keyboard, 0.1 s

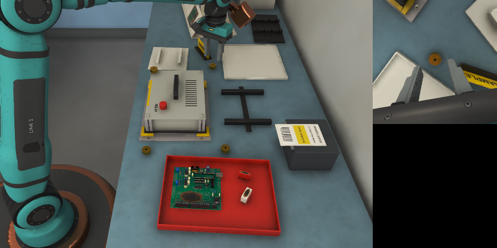R 93 616 966, 0 100 0, -81 0 59, 42. Camera 671, 0 70 71, 100 0 0

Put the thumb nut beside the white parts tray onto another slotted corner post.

> f13
